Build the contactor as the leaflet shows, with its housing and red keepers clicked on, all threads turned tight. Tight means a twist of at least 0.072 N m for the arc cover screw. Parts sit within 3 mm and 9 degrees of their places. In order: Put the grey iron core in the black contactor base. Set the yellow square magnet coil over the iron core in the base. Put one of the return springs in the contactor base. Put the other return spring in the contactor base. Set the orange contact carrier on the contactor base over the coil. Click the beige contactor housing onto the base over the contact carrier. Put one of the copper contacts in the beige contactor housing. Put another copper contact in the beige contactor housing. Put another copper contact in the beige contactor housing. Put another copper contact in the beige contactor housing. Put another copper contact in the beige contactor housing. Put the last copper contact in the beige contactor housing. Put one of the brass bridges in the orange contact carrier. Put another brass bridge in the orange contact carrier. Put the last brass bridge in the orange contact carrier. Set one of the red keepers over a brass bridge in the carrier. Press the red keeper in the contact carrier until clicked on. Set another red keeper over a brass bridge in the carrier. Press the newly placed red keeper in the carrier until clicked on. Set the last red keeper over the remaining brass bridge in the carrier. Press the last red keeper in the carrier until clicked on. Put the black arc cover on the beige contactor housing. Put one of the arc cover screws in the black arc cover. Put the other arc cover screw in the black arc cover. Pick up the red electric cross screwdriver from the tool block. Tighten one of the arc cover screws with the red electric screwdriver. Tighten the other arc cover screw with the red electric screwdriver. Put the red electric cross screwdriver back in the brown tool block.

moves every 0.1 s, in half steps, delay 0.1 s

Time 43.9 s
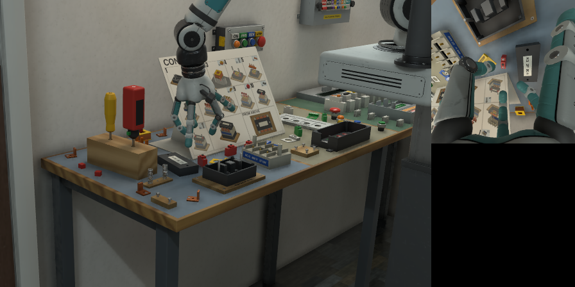C518 R494610624513598516413504550057t500464647i611464631m521530647r478529646l387463629e550469614

hold
hold
hold
B503497500
B512491499
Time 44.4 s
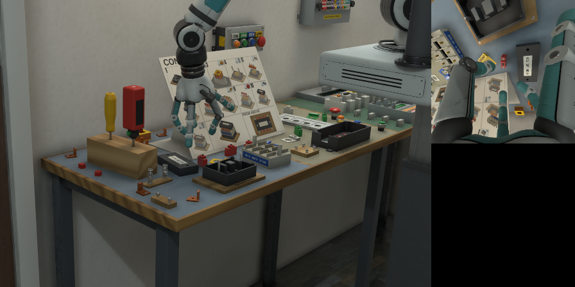C518 R495610624513598516413503550057t500464647i611464631m521530647r478529646l387463629e550469613

B521484499
R501500508500500500500 B524481499
R501500506 B517486500
hold
hold
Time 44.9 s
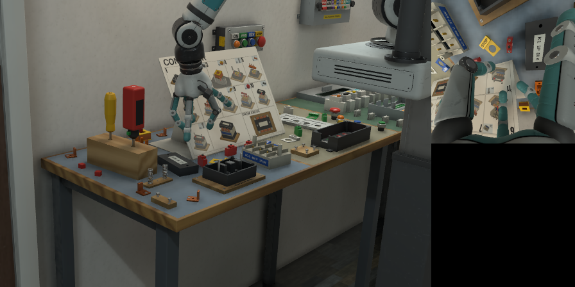C518 R493610638513598516413504550057t500464647i611464631m521530647r478529646l387463629e549469625

hold
hold
hold
hold
hold
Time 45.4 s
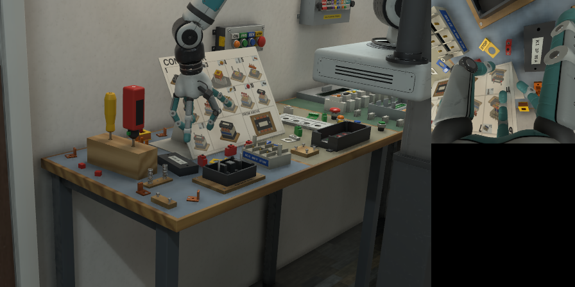C518 R493610635513598516413503550057t500464647i611464631m521530647r478529646l387463629e549469624

hold
R491478507500498500500
R479460516498496500500
R474452519498496500500
R474450519498496498500
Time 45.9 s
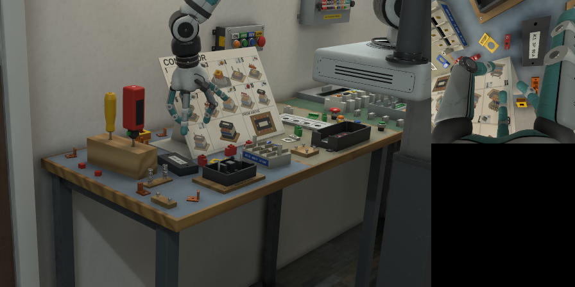C518 R490605637513598516412504548057t500464647i611464631m521530647r478529646l387463629e550468625

R474450519498494498500
R475452516498494498500
R475452516498496500500
R474450519498496500500
R472452521496496500500
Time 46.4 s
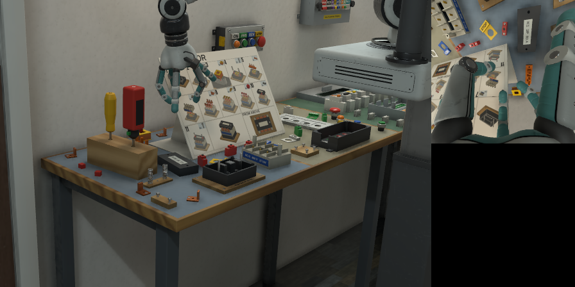C518 R482592642513598514410506544057t500464647i611464631m521530647r478529646l387463629e552465628

R472454519496496500500
R470456521496496500500
R468456521496496502500
R468458523494496503500
R466460523492496503500
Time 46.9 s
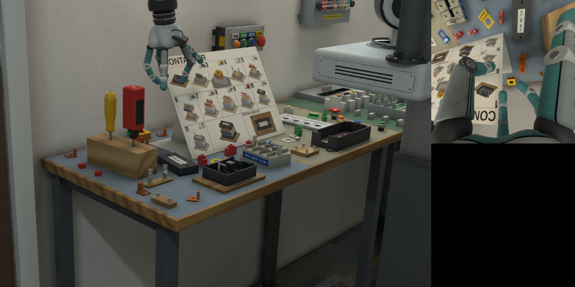C518 R473581648512599511409507540057t500464647i611464631m521530647r479529646l387463629e553465631

R464464526492496505500
R464464526492496505500
R464466526492498505500
R462470526492498505500
R462488526493498507500
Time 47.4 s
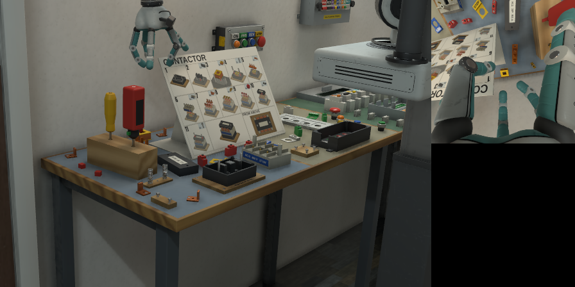C518 R463571654509600504407507537057t500464647i611464631m521530647r479529646l387463629e550468635

R464512524495500509500
R472532519501502506500
R481544514506502503500
R489552511510500503500
R493554511512500501500
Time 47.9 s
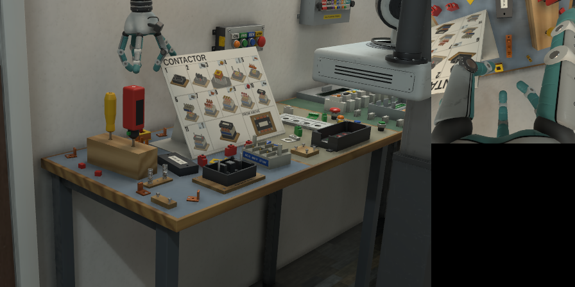C518 R454578660504600504407503537057t500464647i611464631m521530647r479529646l387463629e545476639

R495552511512502501500
R493552511512502501500
R493552511512502501500
R495554511514504499500
R497554512514504499500
